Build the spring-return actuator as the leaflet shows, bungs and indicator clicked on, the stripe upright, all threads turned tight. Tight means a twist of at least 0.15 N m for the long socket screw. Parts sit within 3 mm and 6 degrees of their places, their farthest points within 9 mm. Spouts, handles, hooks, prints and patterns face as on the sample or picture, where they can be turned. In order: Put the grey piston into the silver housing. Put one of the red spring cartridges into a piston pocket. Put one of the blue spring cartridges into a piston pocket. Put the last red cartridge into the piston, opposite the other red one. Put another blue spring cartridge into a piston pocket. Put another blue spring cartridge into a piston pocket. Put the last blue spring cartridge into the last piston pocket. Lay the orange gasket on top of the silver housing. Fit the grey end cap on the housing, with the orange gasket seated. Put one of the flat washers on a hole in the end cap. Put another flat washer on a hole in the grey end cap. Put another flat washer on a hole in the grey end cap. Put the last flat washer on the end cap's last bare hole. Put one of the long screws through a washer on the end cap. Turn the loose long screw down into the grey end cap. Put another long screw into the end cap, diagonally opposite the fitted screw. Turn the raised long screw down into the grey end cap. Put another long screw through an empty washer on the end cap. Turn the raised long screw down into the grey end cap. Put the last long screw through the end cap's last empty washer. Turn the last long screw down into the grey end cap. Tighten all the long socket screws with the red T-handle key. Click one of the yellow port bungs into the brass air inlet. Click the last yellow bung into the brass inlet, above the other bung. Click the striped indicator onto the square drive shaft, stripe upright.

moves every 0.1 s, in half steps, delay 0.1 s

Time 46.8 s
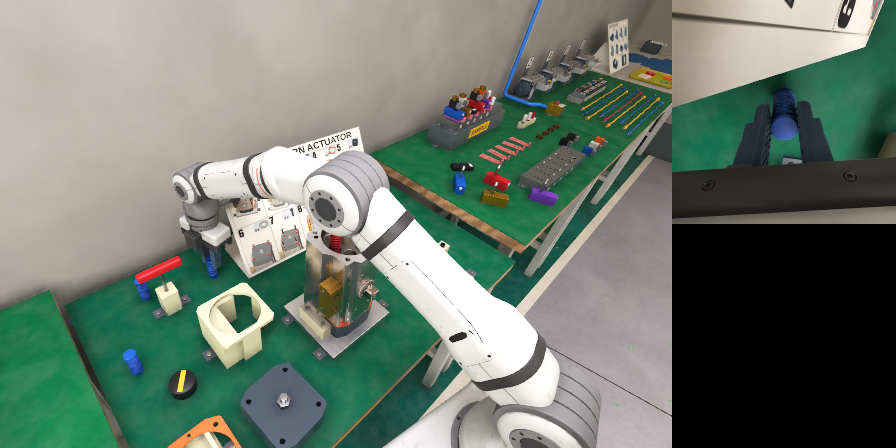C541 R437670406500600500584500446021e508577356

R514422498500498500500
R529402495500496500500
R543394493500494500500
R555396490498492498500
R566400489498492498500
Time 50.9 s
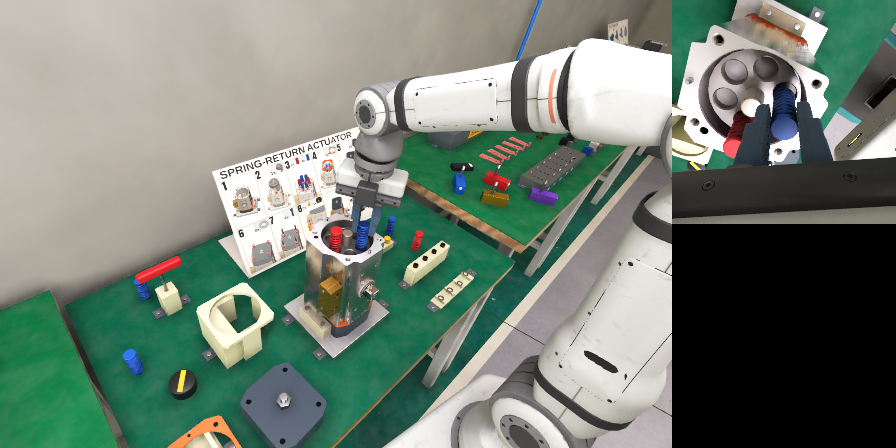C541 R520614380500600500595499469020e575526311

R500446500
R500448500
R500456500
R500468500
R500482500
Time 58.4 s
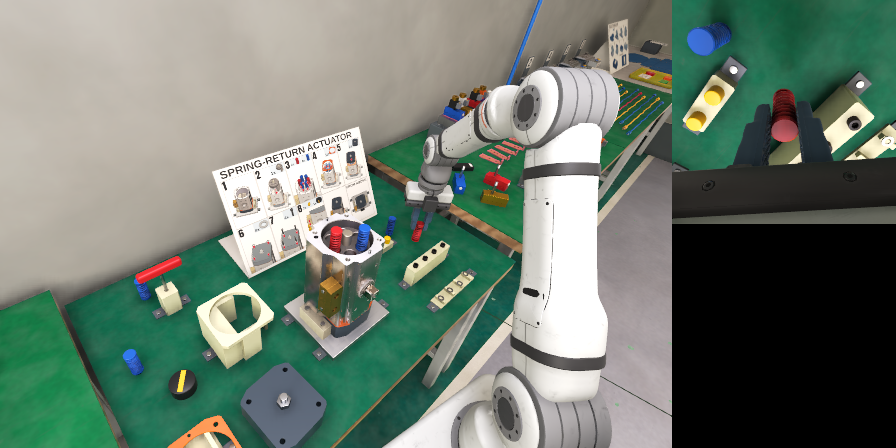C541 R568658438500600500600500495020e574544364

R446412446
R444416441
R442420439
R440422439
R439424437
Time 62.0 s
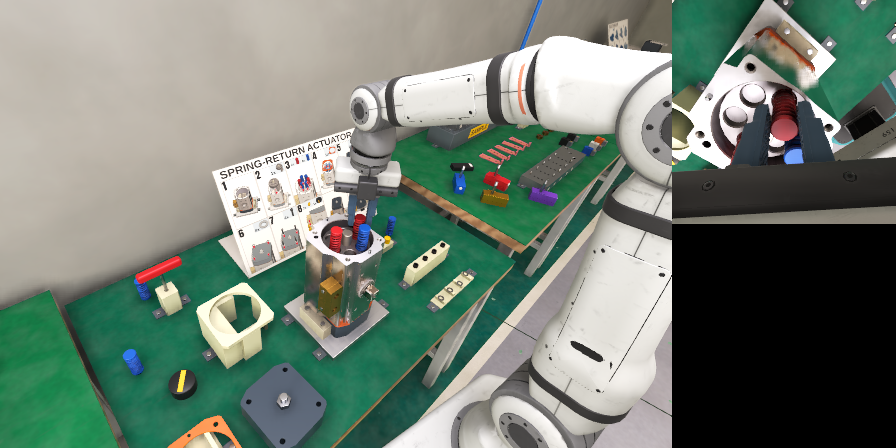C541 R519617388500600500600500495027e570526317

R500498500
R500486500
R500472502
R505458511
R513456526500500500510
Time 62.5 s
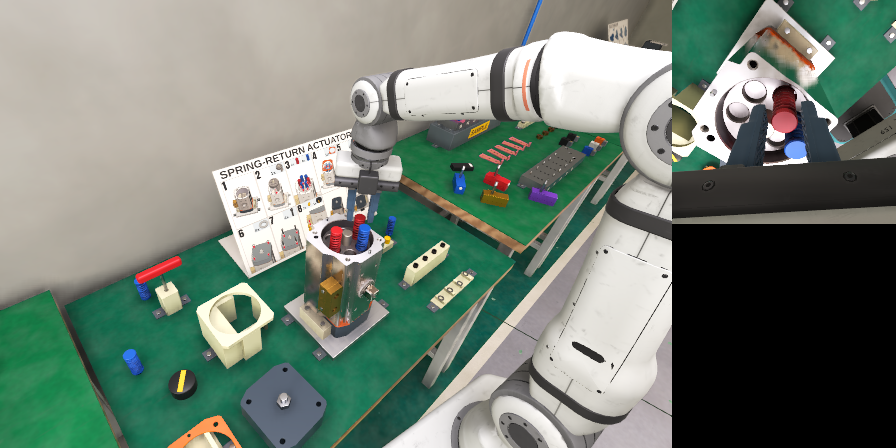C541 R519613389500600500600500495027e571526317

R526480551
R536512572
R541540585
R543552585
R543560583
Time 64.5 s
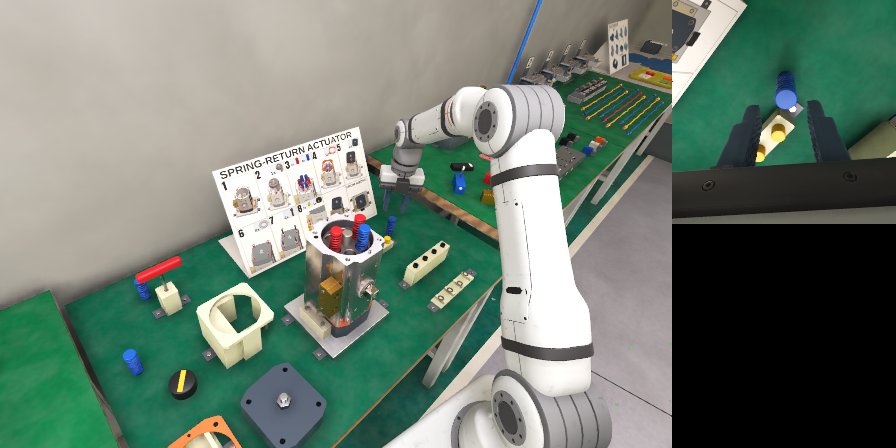C541 R553659455500600499600500495037e567555375

hold
hold
R500512500
R500526500
R500542500
R500546502
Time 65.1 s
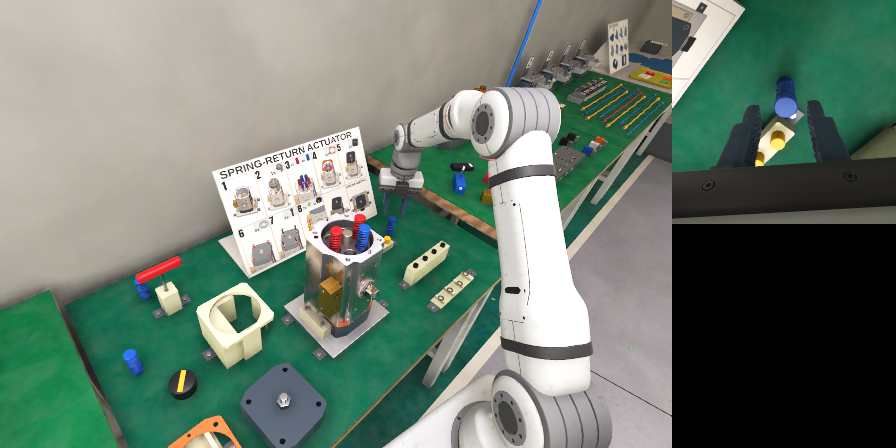C541 R553663456500600500600500495037e567556377

R500540502
R500530500
R500514498
hold
R500500500
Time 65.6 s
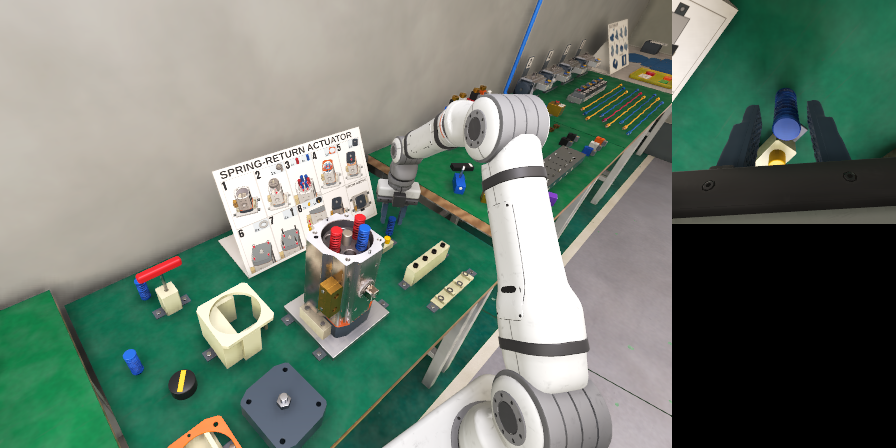C541 R553671456500600500600500495037e566560380

R500500500500500500477
hold
hold
hold
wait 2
R500498500
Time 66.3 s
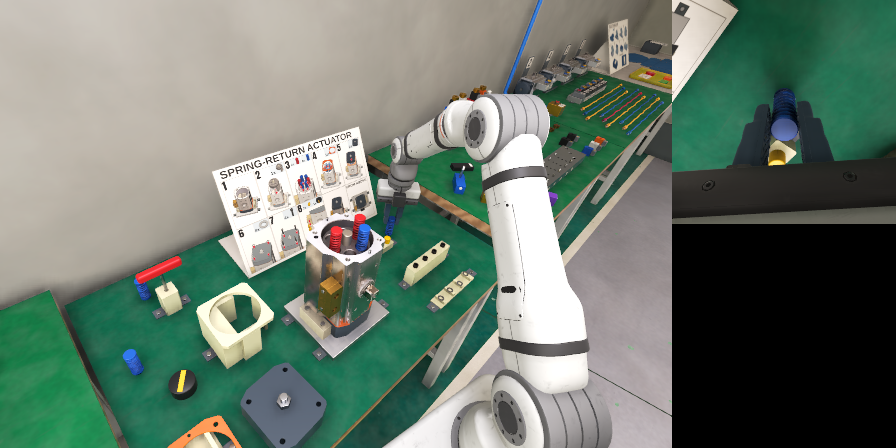C541 R553671456500600500600500495021e566560380

R500484500
R496466496500500500490
R488440483
R476420465
R466410448
R459408437
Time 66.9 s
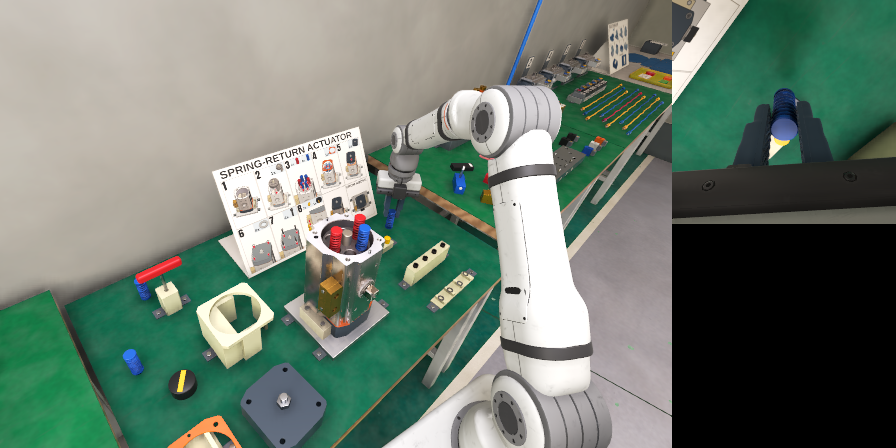C541 R551660452500600500600500495020e566554374

R455412433
R453414430
R452416428
R452416428
R452416428
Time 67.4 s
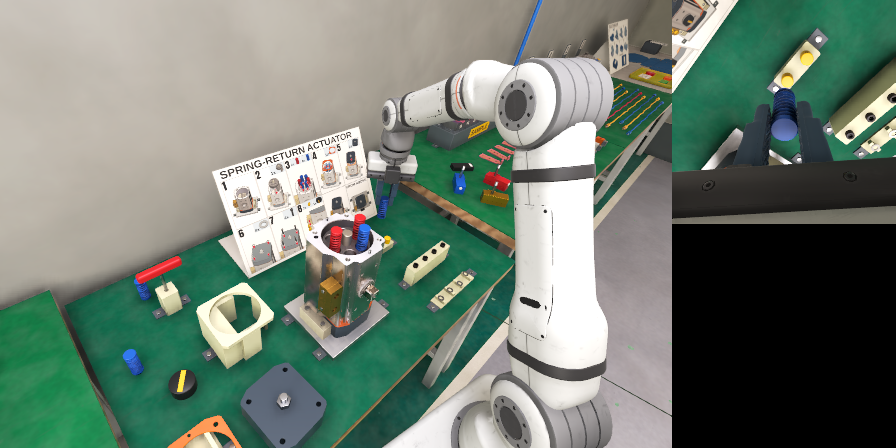C541 R539638435500600500600500495020e564540355

R452416428
R452416428
R452418428
R450420428
R450420426
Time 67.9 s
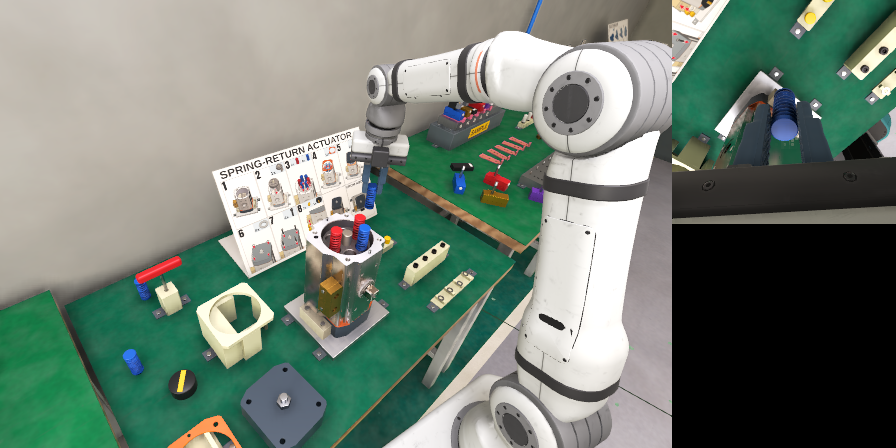C541 R528619419500600500600500495020e565531336

R448422424
R448426422
R445434419
R445448417
R452478428
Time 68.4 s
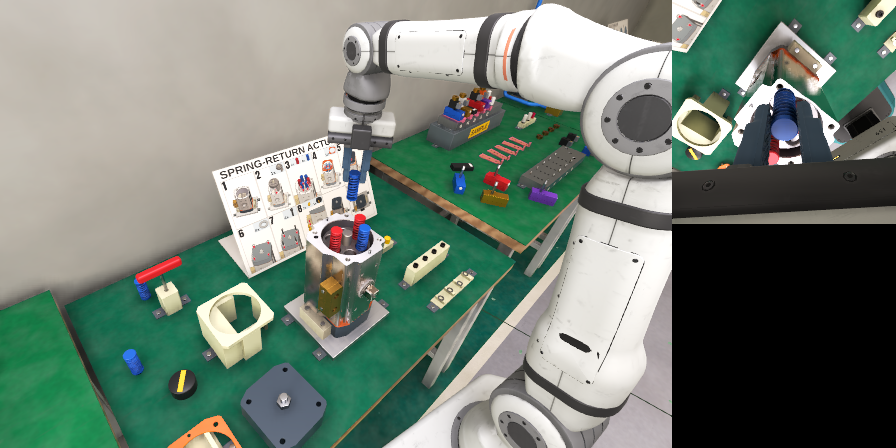C541 R514598397500600500600500495020e567527322

R462510443
R477530467
R489532487
R498520498
hold
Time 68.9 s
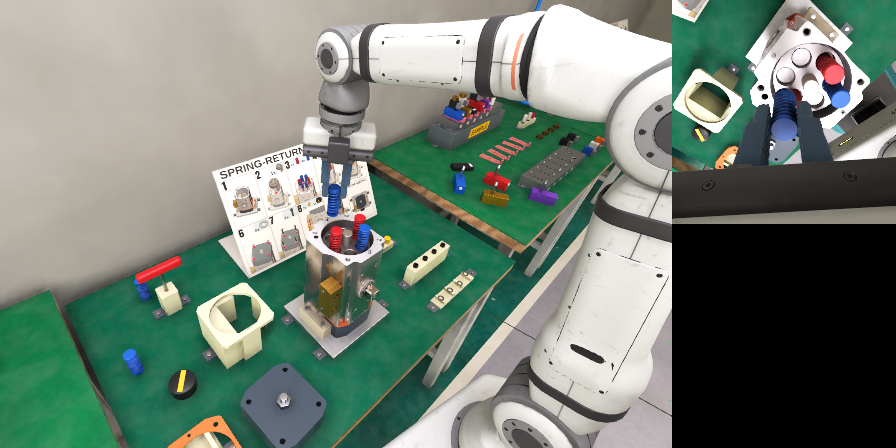C541 R505599385500600500600500495020e568527318

hold
hold
R502514500
R502532500
R502550500
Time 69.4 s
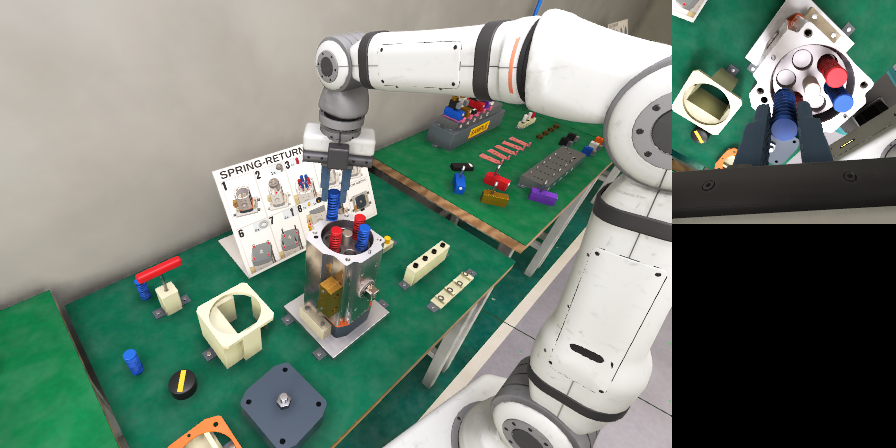C541 R505602385500600500600500495020e567527318

R502558502
R502554500
R500540500
R500528500
R500522500
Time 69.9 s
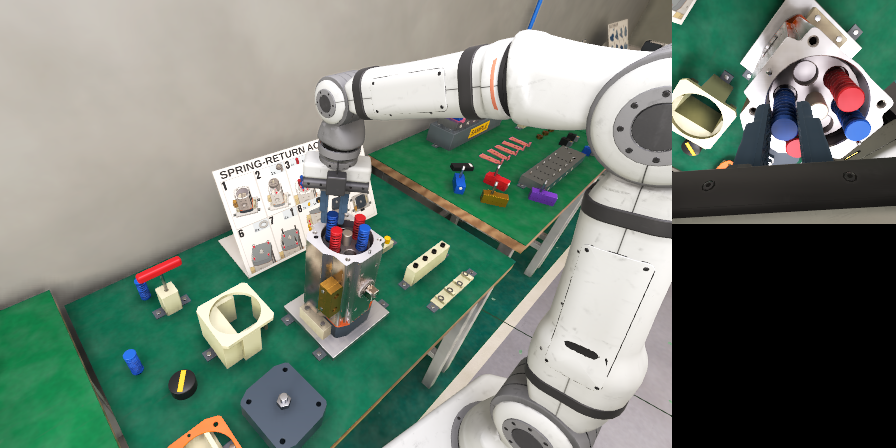C541 R506614385500600500600500495020e566527320

R500514500
hold
hold
R500500500500500500510
R500500500500500500507
hold
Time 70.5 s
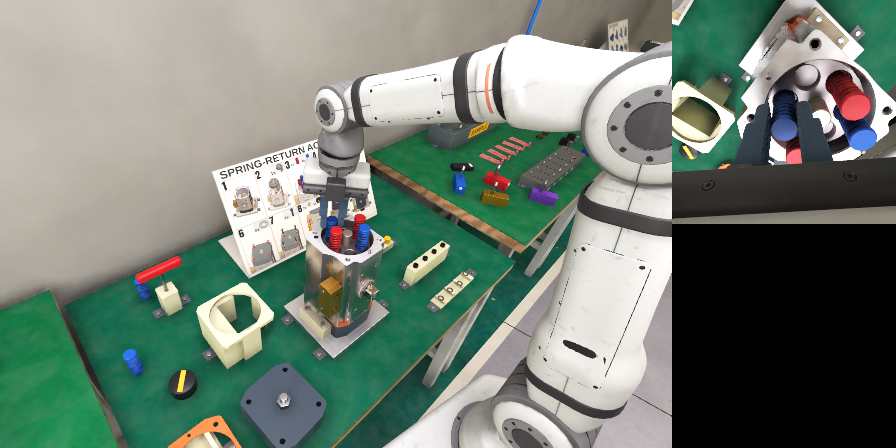C541 R506617386500600500600500495020e565527321

hold
R500498498
R500486498
R496470498
R483456494500494500500
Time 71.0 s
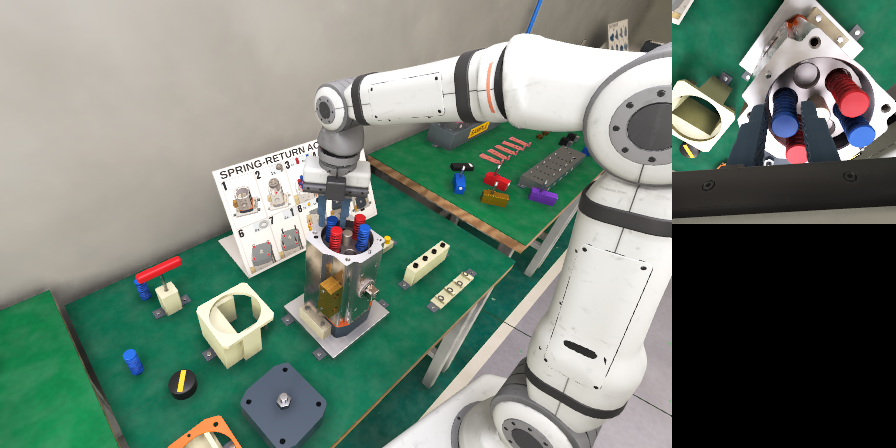C541 R506615385500600500600500495027e565527320

R464454484500486500510
R435472471500478498500
R412496458500472500500
R400516455500468500500
R398524454500466500500
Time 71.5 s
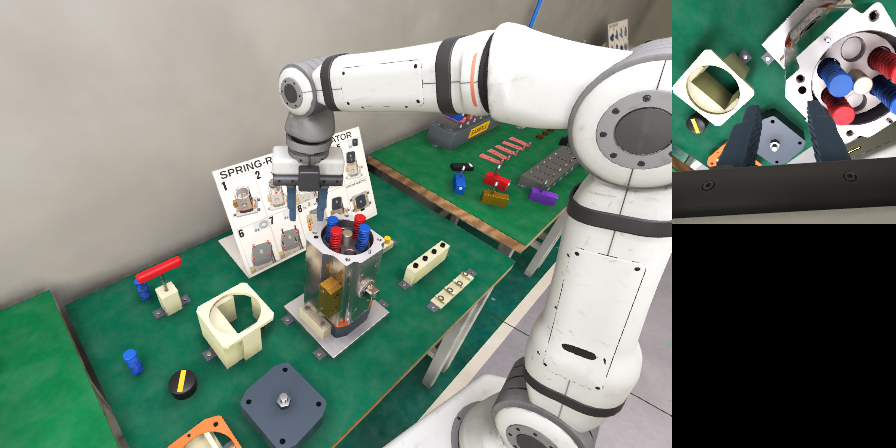C541 R491609379500600500599500511037e561528320

R400530455500464500500
R400536455498464502500
R404538455498462502500
R406540455500462502500
R406540457500462502500
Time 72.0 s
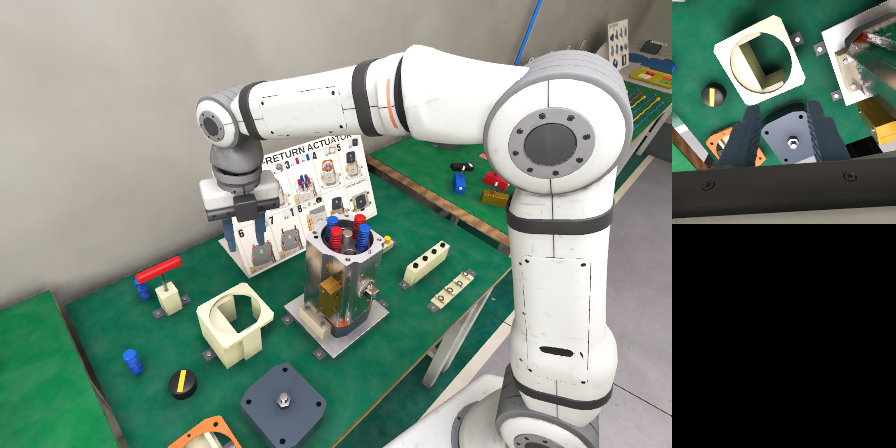C541 R466617367501600500591500542037e546533324

R408540458500462502500
R410542460500462500500
R410546458500462500500
R410550458500460502500
R412554458500462502500
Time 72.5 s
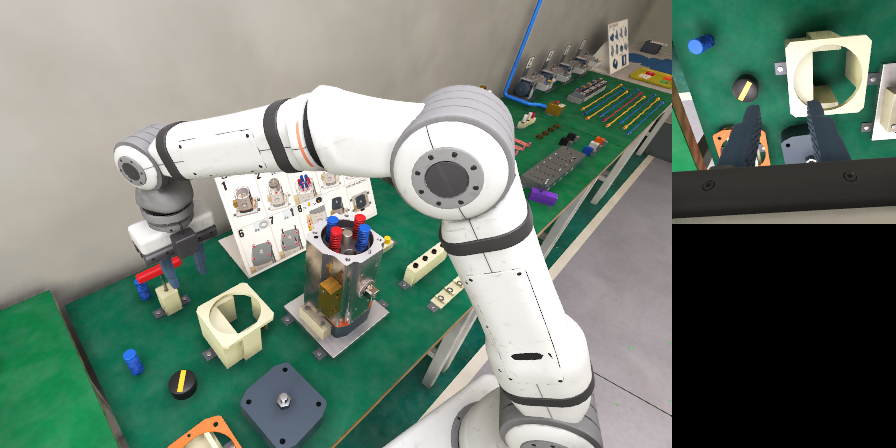C541 R442628357501600500571499570037e527542325

R414558460500462502500
R416566462500464500500
R421574465498466500500
R429578466498468500500
R447578474500472502500
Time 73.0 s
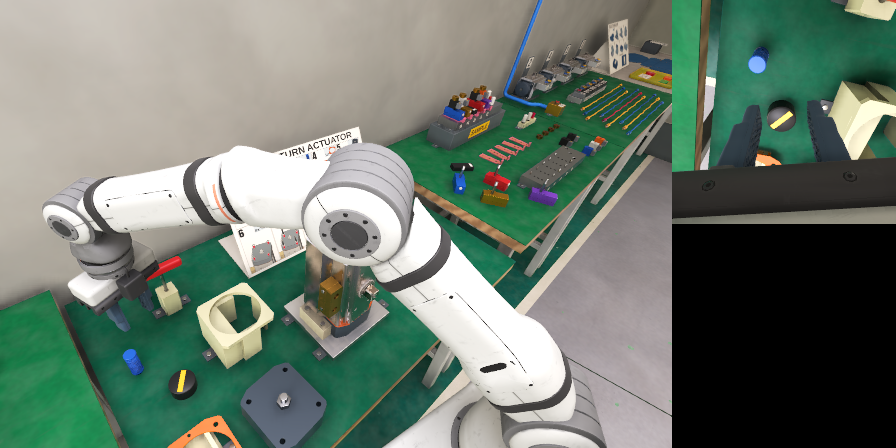C541 R423643348501600500548500588037e508557324

R466572484500478502500
R483556492500486502500
R492538497500492502500
R498516498500496502500
R500504500500498500500
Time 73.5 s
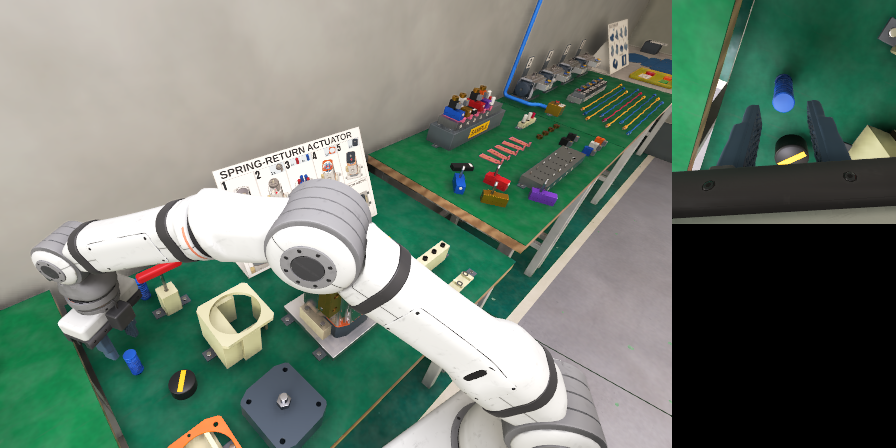C541 R414659344500600500532500595037e499568324

hold
R500500500
R502502500
R500510498
R500524498
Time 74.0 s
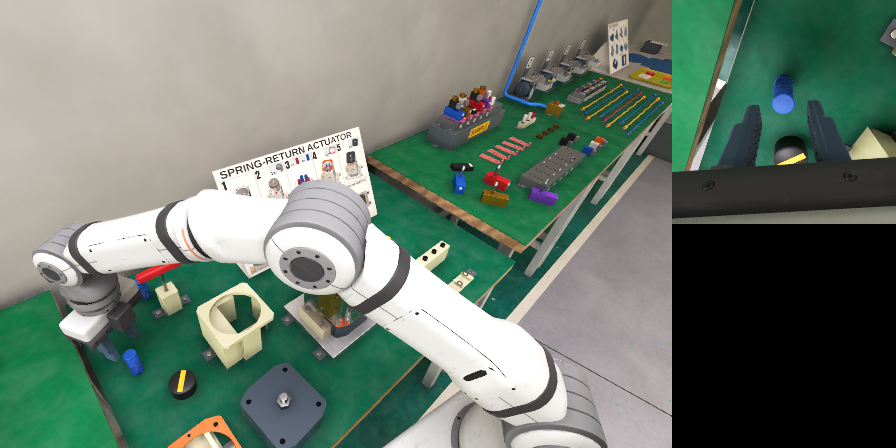C541 R414660344501600500531500595037e499569324

R500540498
R500546500
R500542500
R500530500
R500514500
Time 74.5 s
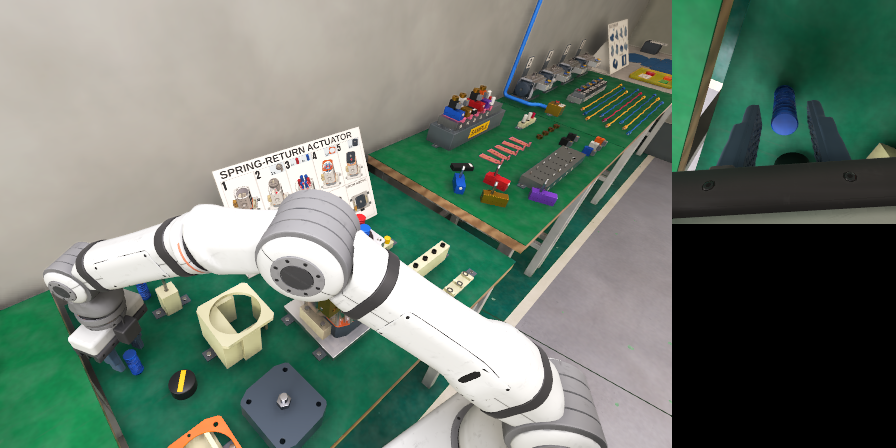C541 R414670344501600500531500595037e496572324

hold
R500500500
R500500500500500500477
hold
hold
hold
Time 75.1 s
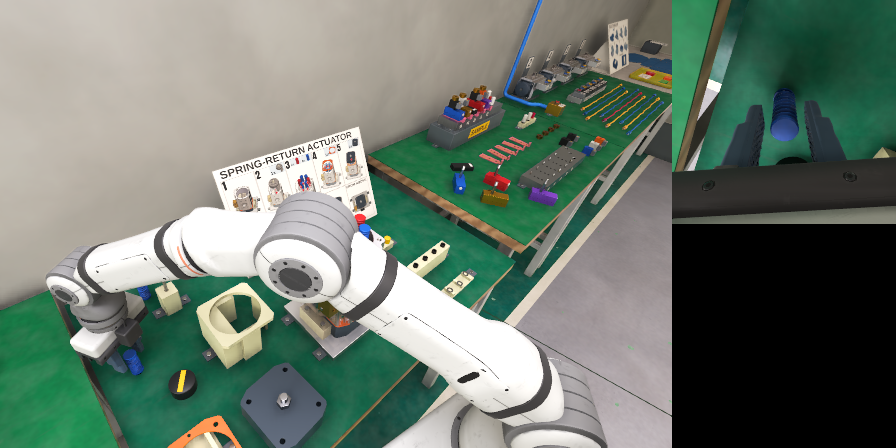C541 R414671344501600500531500595029e496573324

hold
hold
R500496498
R500486498500500500490
R504470500
R519446506500496500500
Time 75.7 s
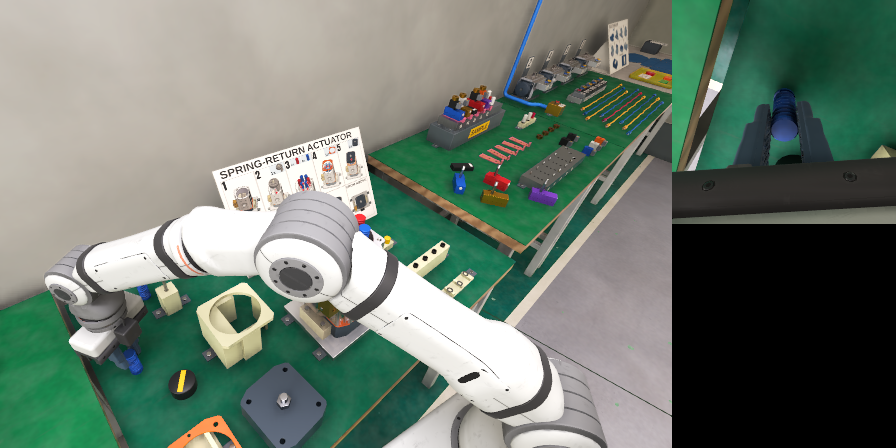C541 R414669344501600500531500595021e496573324

R539428514500494500500
R560420519500490500500
R574422522500490500500
R582424525500488500500
R583426527500488500500
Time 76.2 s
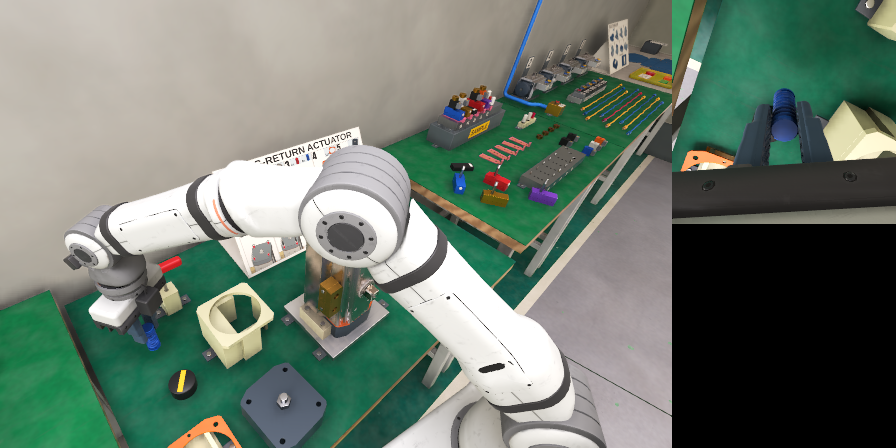C541 R427652348500600500525500597020e507558324

R583428527500488498500
R583428527500488498500
R585428528500486498500
R585430528500486500500
R585430528500486500500
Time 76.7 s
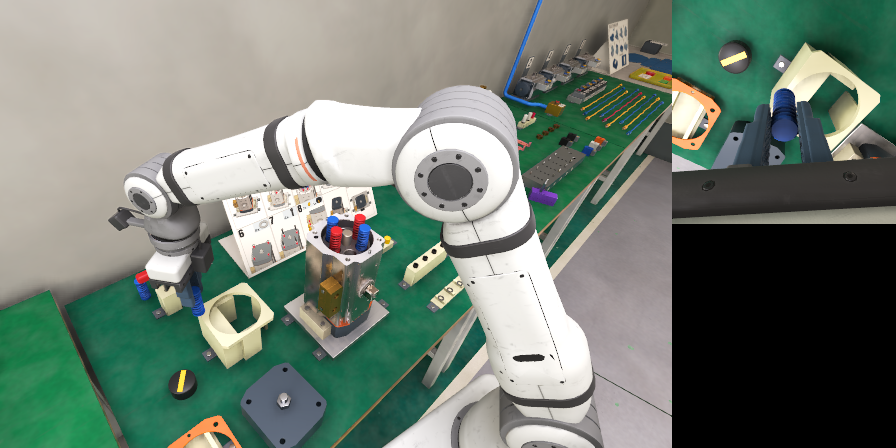C541 R449633355500600500513500599020e527542324

R586430526500486498500
R585430528500486498500
R585430528500486498500
R585430528500486500500
R587432528500486500500
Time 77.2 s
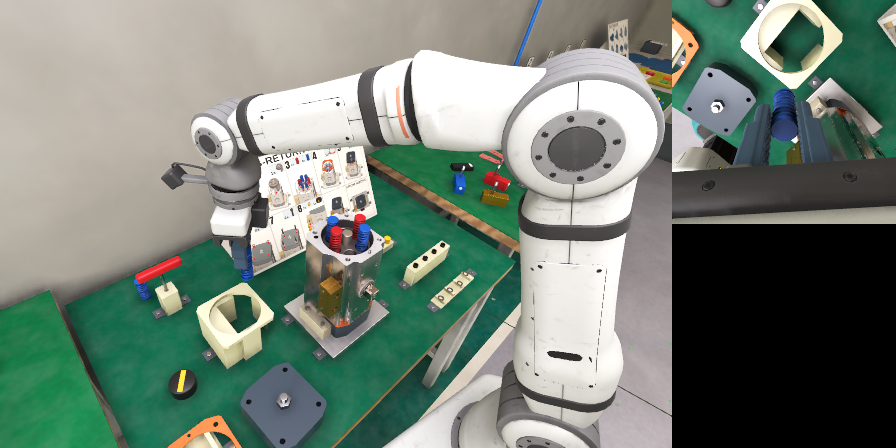C541 R470616361500600500501500600020e548532321

R587434528500486500500
R589436528500486498500
R591440530500486498500
R593444531500488498500
R595452531500488500500
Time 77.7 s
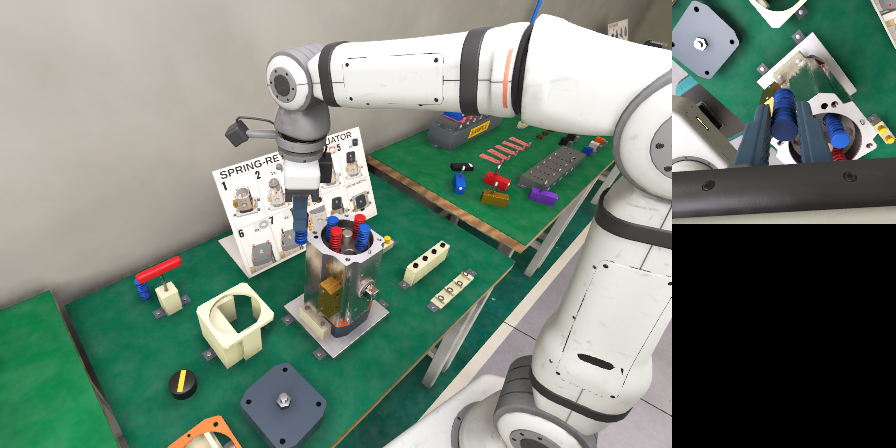C541 R493600368500600500488500599020e566527315

R595464531500488500500
R581492527500490498500
R562518521500494498500
R535532512500496498500
R515528506
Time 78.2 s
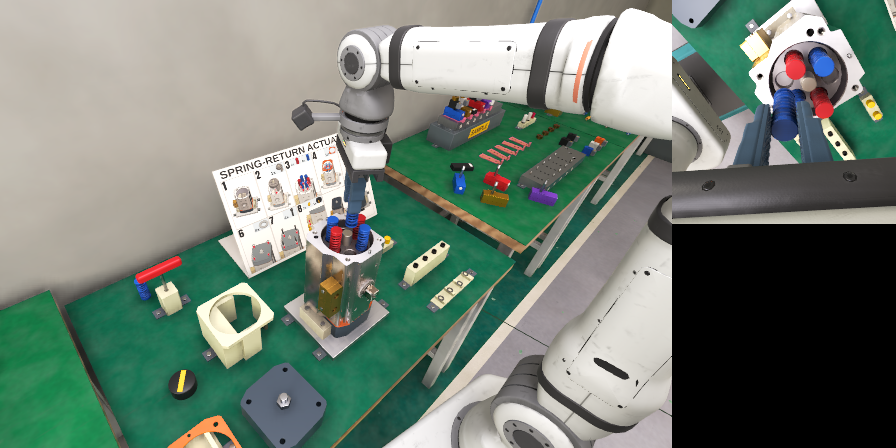C541 R514597375500600500481500598020e576525308

R504516502500498500500
hold
R500500500
hold
hold
hold
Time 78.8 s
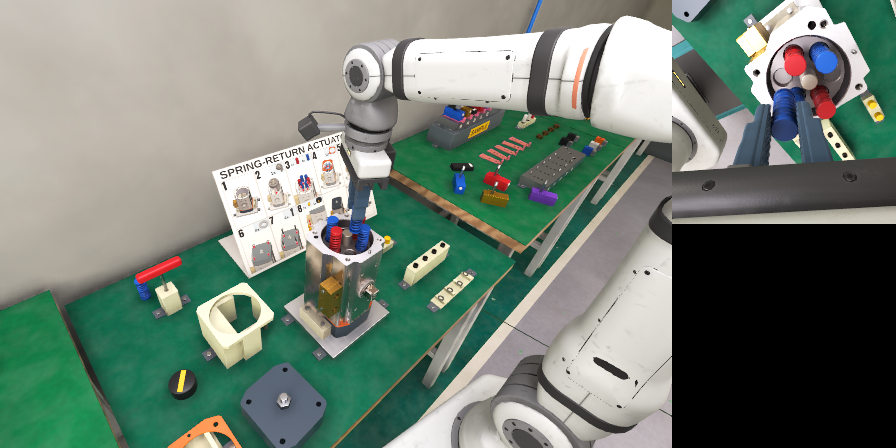C541 R515600375500600500479500598020e577525308

R498514500
R498532498
R498554498
R500562498
R500554500
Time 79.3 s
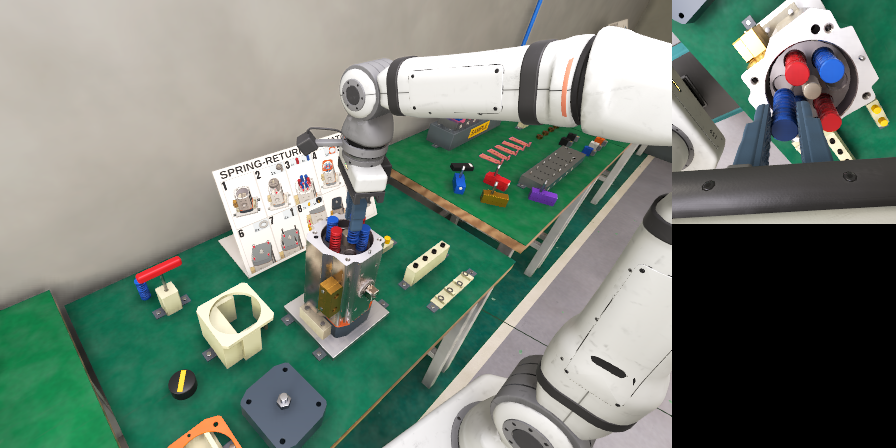C541 R514608375500600499479501598020e576525309

R500540500
R500530500
R500524500
R502514502
hold
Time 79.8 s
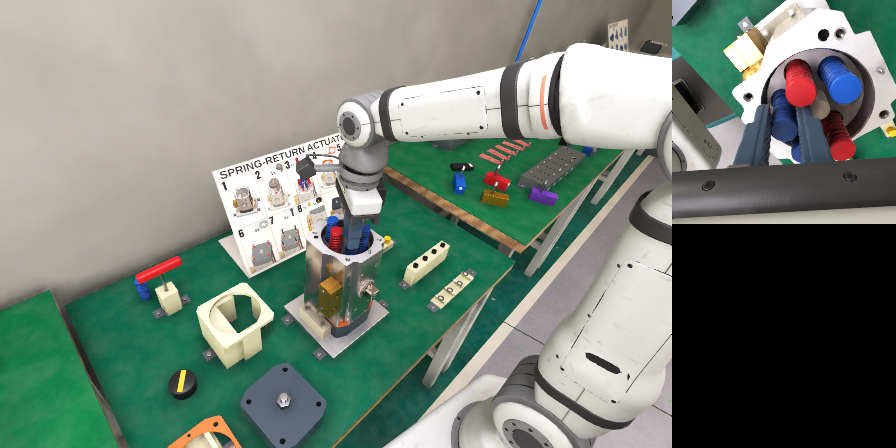C541 R514617375500600499479501598020e573526311

hold
R500500502500500500500
R500500502500500500510
R500498502500500500507
hold
hold
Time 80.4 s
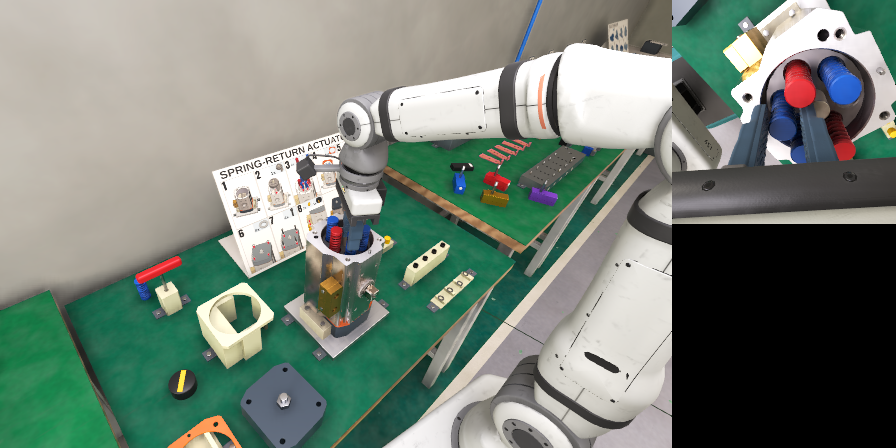C541 R514617375500600499479501598030e573526312

R500498498
R500486498
R498470500
R482454502500506500500
R457450505502510502510
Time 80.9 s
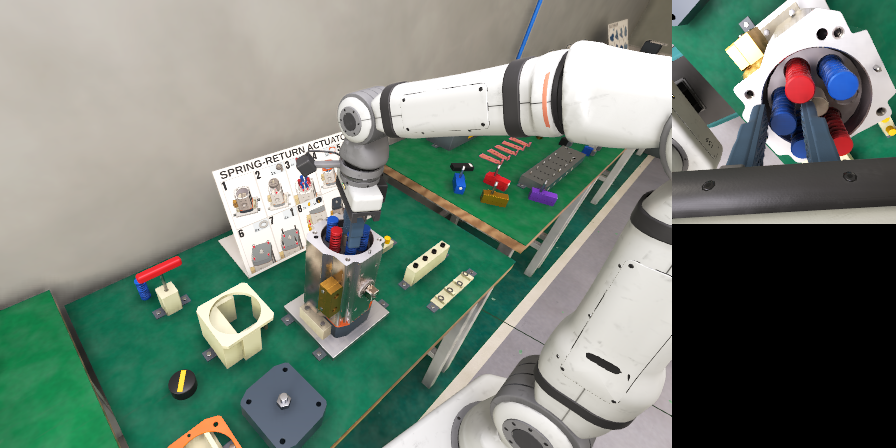C541 R514614375500600499479501598027e574525311

R424464510502516502500
R400484511502520504500
R386504513500522504500
R386512511502524504500
R386516511502526504500
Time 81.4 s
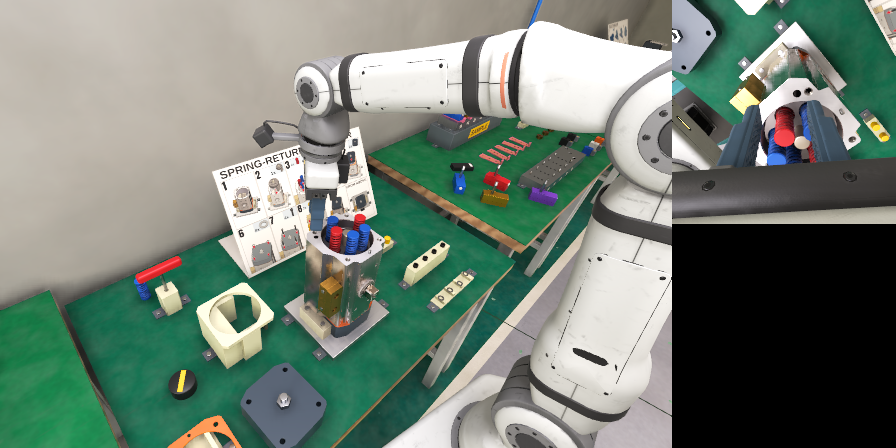C541 R495607377498600500493500600037e564527318

R386520511502526504500
R386524513501528506500
R388526514503528506500
R388528514503528506500
R388530514501528506500
